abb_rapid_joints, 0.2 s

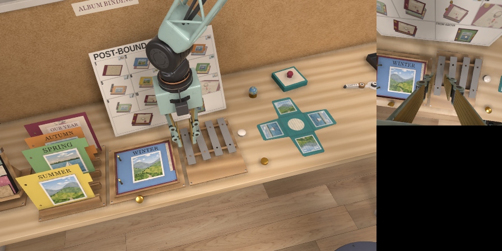R joints 42 41 102 0 36 47, 606 -524 58, 0 0 -100, -100 -1 0, 33. Torso joints 71. Base. Camera 634 46 778, -5 -65 -76, -98 19 -11
MoveAbsJ [42.3,41.4,102.2,0.0,36.3,47.1], vmax, fine, tool0;
g_MoveTo 33.1;
Set_torso [71.0];
Set_base [0.0,0.0,0.0];

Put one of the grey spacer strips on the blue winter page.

MoveAbsJ [42.4,42.3,102.5,0.0,35.1,47.0], vmax, fine, tool0;
Set_base [0.1,0.0,0.0];
